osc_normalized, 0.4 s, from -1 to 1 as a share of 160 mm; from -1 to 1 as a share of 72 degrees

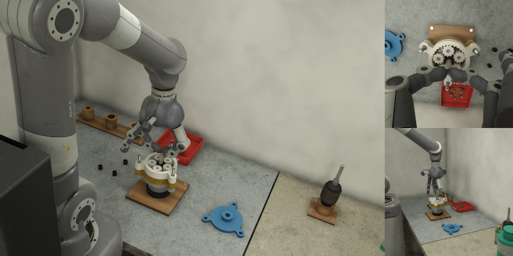R 400 -55 155, 0 -5 -100, 0 100 -5, 4, tips 0 -16 158, 30 97 176, 0 11 161, -30 106 172. Camera -376 -415 853, 77 28 -58, 41 -90 11

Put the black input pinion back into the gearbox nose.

[0.000, 0.000, 0.000, 0.000, 0.000, 0.000, 0.89, 0.000, -0.074, 0.033, 0.000, 0.000, 0.000, 0.000, 0.091, 0.044, 0.000, 0.000, 0.000]
